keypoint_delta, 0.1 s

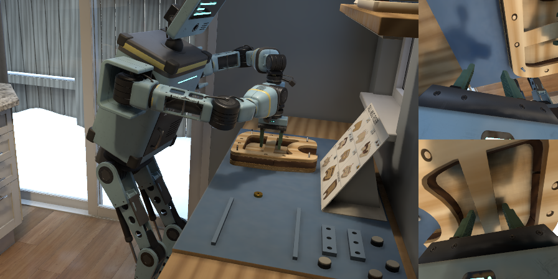R 277 575 1627, -1 100 1, -98 -1 22, 60. L 300 483 1838, 0 100 0, -67 0 -74, 60. Base. Camera 638, 2 33 94, 100 -5 0

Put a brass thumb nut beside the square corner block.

R499483499487500503515500497 L500500500
